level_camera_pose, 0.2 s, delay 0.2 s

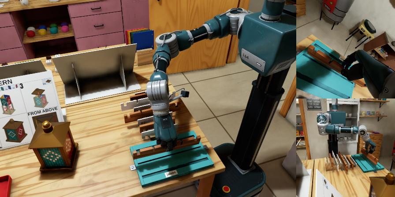R 56 743 605, -5 99 9, 29 10 -95, 6, tips 15 36 124, 24 58 125, 6 57 125, -10 42 56, -22 42 51. Base. Camera 849, -2 64 76, 100 3 0
R514686401495599509529510405006t500500500i500500500m500500500r500500500l500500500 B500500500

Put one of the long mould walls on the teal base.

R518690387494599511529512405000t502518493i498491497m499491496r500499501
